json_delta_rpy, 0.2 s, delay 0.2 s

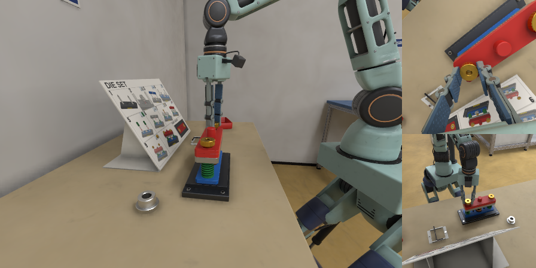R 488 -71 142, 1 0 -100, 58 81 0, 33. Base. Camera 565 467 272, -7 -95 -30, -100 7 -1

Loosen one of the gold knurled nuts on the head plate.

{"arm": {"rotation": {"roll": -0.1, "pitch": 0.2, "yaw": -0.1}, "grip": 0.00}}
